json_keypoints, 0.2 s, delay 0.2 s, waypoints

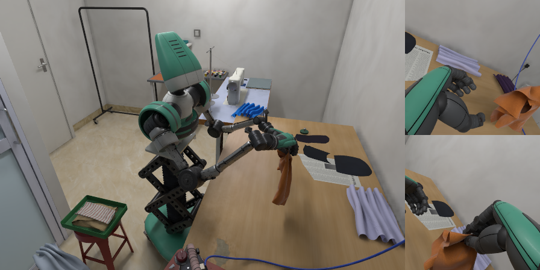R 615 -106 1118, 34 38 -86, 57 64 51, 0, tips 15 38 125, 25 48 125, 3 50 127, -13 47 122, -27 49 109. L 582 59 1023, 23 -91 -34, -97 -25 3, 46, tips 15 -16 124, 21 -77 125, 4 -78 126, -13 -78 121, -28 -80 109. Base. Camera 613 -1075 1731, -33 80 -51, 93 38 -1
{"right": {"points": [573.9, -150.9, 1221.7, 608.8, -112.2, 1113.2, 620.3, -99.4, 1123.3], "thumb": [14.5, 38.4, 125.3], "index": [24.5, 48.2, 125.1], "middle": [3.2, 49.8, 126.8], "ring": [-12.9, 47.3, 121.6], "little": [-27.1, 48.7, 109.5]}, "left": {"points": [554.4, 167.8, 1063.9, 549.9, 50.1, 1023.6, 614.1, 67.0, 1021.8], "thumb": [14.9, -16.0, 124.2], "index": [21.0, -77.1, 125.1], "middle": [3.8, -77.6, 125.5], "ring": [-12.7, -78.4, 121.5], "little": [-27.8, -80.0, 109.4]}, "base": [0.0, 0.0, 0.000]}

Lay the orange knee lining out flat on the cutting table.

{"right": {"points": [587.1, -146.1, 1221.2, 613.1, -100.6, 1112.8, 621.9, -85.5, 1123.1], "thumb": [18.1, 63.9, 114.7], "index": [19.6, 36.6, 120.1], "middle": [4.7, 41.0, 122.5], "ring": [-12.9, 47.5, 121.6], "little": [-27.0, 48.7, 109.5]}, "left": {"points": [565.4, 167.4, 1049.4, 551.1, 47.6, 1018.8, 616.6, 58.5, 1017.4], "thumb": [15.0, -16.3, 124.2], "index": [21.0, -76.8, 125.1], "middle": [3.9, -77.3, 125.5], "ring": [-12.6, -78.1, 121.5], "little": [-27.7, -80.2, 109.3]}, "base": [0.5, 0.0, 0.000]}
